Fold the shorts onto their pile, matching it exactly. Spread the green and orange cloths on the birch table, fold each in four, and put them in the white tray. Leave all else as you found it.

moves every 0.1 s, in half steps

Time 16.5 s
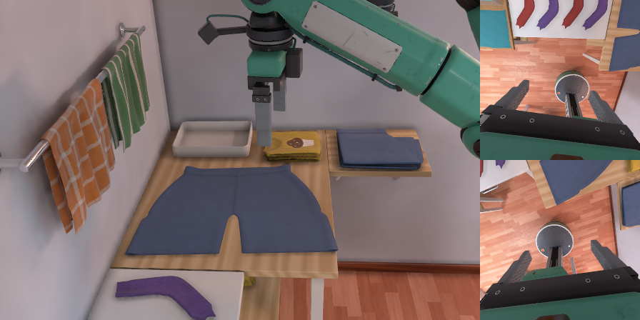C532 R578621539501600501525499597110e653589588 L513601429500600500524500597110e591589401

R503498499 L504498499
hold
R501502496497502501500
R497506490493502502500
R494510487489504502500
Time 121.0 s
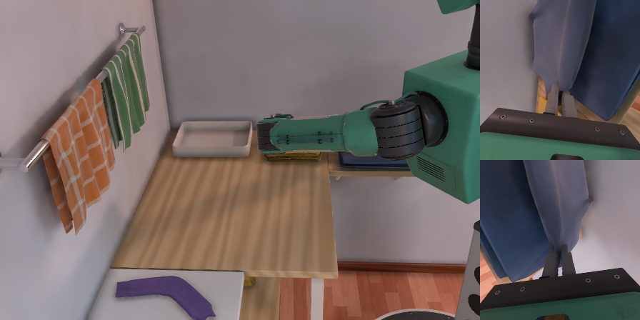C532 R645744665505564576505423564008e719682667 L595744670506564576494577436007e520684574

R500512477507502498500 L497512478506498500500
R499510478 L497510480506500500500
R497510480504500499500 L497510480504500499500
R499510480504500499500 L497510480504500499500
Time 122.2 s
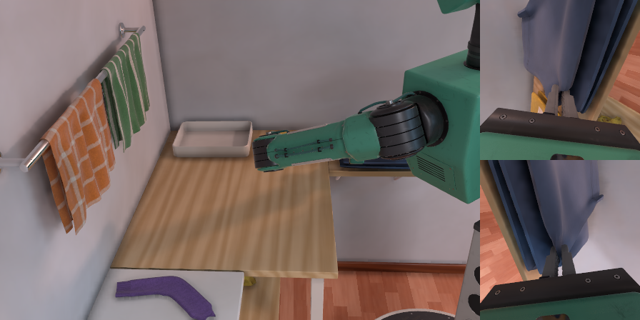C532 R645750655506557582505418557008e711692665 L595750659506558581495582442007e517692564

hold
hold
R501498492497500501500 L499498491497498501500
R499498485496500501500 L497498484496498501500
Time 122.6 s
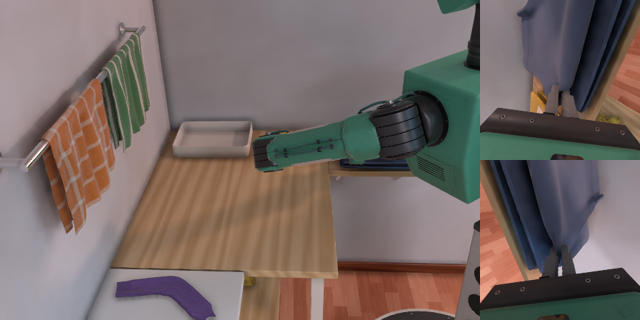C532 R644750654506558581505419558008e711693665 L595750659506559581495581441007e517692564

R499498480494500500500e495500502 L499498480494500500500
R499498480494500500500e495498502 L498498482494500500500
R500498487 L498498489
R500498494498500499500
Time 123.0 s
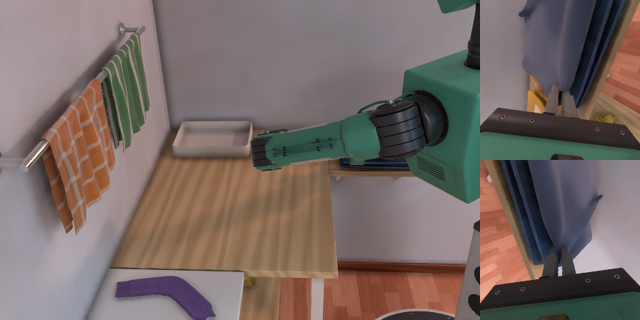C532 R644750652506561579505421561008e710693665 L594750656506561579495579439007e516691564

L499500496499500502500
L499498497
hold
hold
R501494498500500500517 L499492497500500500517
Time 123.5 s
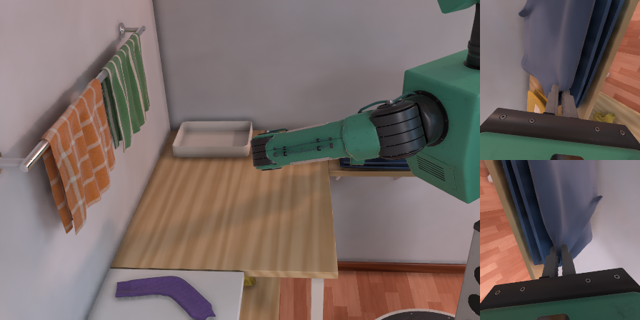C532 R644750652506562579505421561008e710693665 L594751656506562578495579438007e516691564

R501488496500500500523 L499488497500500500524
R499488496e488486510 L501488496
R498490495e474472520 L502490494
R497490486497500501500e456458527 L499490485498500499500
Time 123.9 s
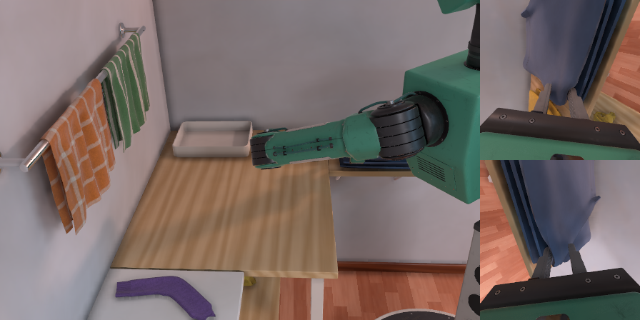C532 R644749651506562579505421561031e708690667 L594749656506562578495579438031e515690564

R496488475493500502500e445452527 L498490476494500500500
R498488470494500500500e452464521 L498490470491500501500
R498490470494500500503e464478512 L498490470491500501503
R498490470491502501500e471482509 L498490470493500502500
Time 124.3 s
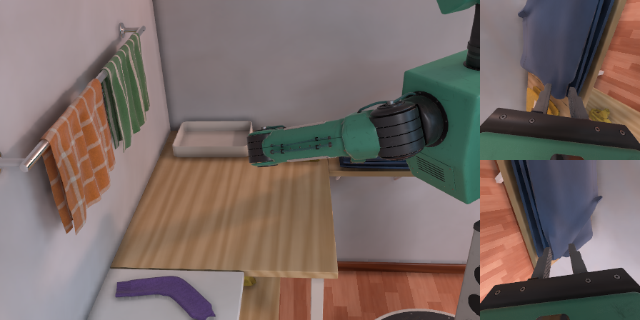C532 R644747646505565576505424565034e698682671 L594747650505566575494575434034e513687563

R498488471489502500503e476480508 L498488470491500501500
R500478477485500501500e497474508 L498478476487500502500
R501466481480500501504 L498466482480500501506
R501460485478500503500 L503460486476500502500
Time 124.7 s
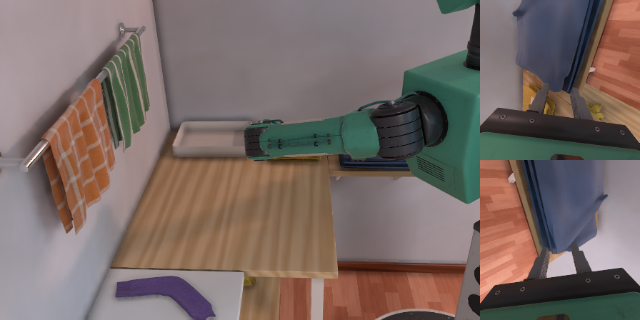C532 R644742641505573568506432573041e697677673 L593743646505573568494568427040e511681565

R499460485476500502503 L503458486476500502504
R499458485476500502500 L501458485476500502500e499440525
R498456487476500502503 L498456487476500502503e500440523
R501450503476500502500 L500450500474500501500e510436531
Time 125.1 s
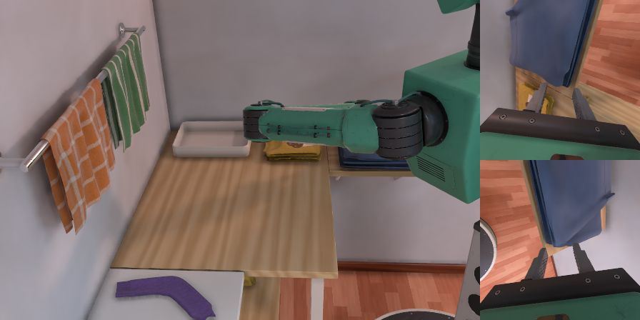C532 R643734639504584554507446584047e704671674 L593734643504584554493555416047e511669570

R502442518474500501503 L503442516471500502500e517438536
R504434525471500502500 L504434525471500502500e524438539
R504434525471500502503 L504434525471500502505
R502434524471500502500 L503434522471500502500
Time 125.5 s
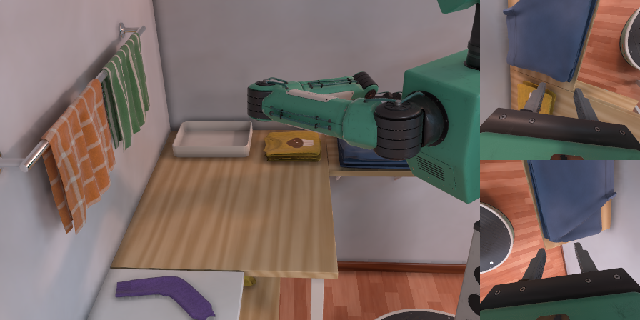C532 R644721643503593536507464593053e719658672 L594721648502593536493536407052e515656577

R502434524471500502500 L503434522471500502503
R500432523471500502500 L503432522471500502500
R501436522474500501500 L501436522473500503500
R500460513485500501500 L500460513485500501500
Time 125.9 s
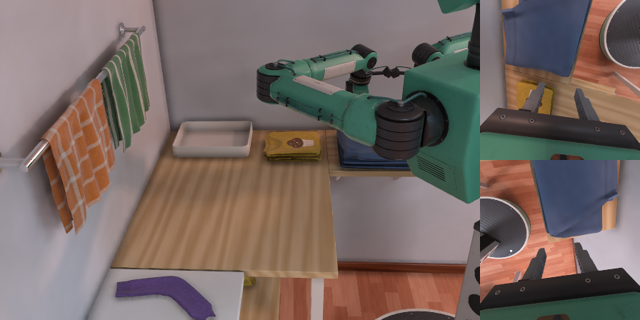C532 R644707649501599516508484598053e731650669 L594707653501599516492516402055e522647584

R499484502496500501503 L499486502
R499496496500500500500 L499498496500500500500
R499498496
L501498498
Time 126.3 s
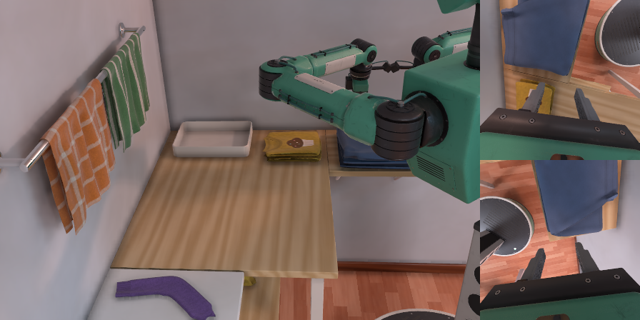C532 R644705649501599514508486599056e732649668 L594706654501599514492514401055e523646585

hold
L499498497
hold
hold
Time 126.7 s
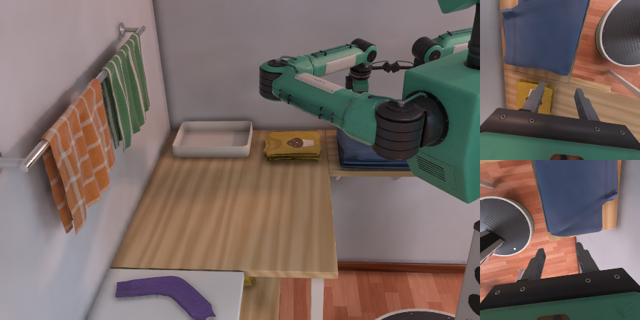C532 R644705649501599514508486599056e732649668 L594706654501599514492514401055e523646585

hold
hold
R499500497
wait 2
R501498498
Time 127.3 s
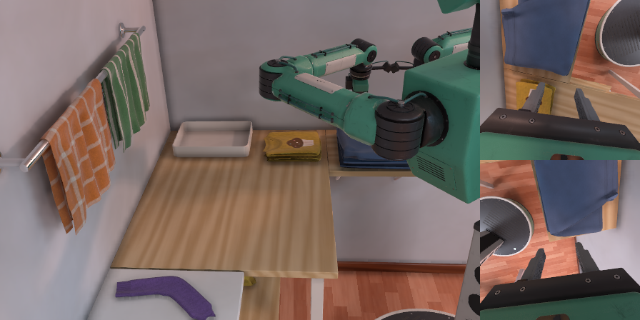C532 R644706649501599514508486599056e732649668 L594706654501599514492514401055e523646585

hold
hold
R488514528503500499492e494500504 L484494496509494503500
R476532559504500499484 L470490495519490505497
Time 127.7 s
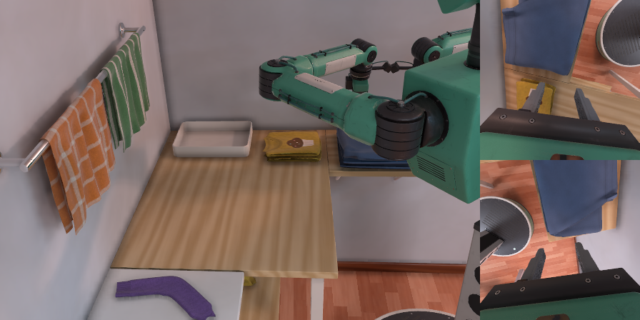C532 R644707652501599515508485599050e732649668 L594705654499599516493516402055e522645584

R470538572506500500500 L462488495524490504500
R470538572509500499492 L462490495524490504500
R472538571509500499500 L462490495525488507500
R473538573508500501492 L463488495525488507500e475488474
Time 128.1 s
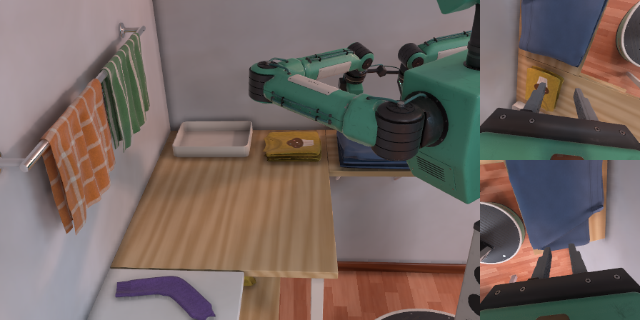C532 R637715668502598519508481598032e728653670 L585704653493594533500533406052e515644578

R474538571506500500500 L463486495523490506500
R472538571508500501492 L462486495523490506497
R471538573508500501500 L462490495525488507500
R471538573508500501493e464512510 L462488495526488505500
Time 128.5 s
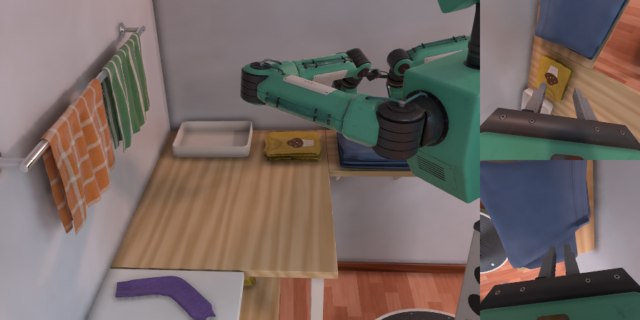C532 R632724683502597524508476597016e722656672 L578701653486586548505549413049e510642572

R471538573509500499500e462508512 L462486493524490504500
R471536573509500499493 L462486493523490506500
R472536571508500501500 L462486493523490506500
R474538567506500500500 L462488493523488506496
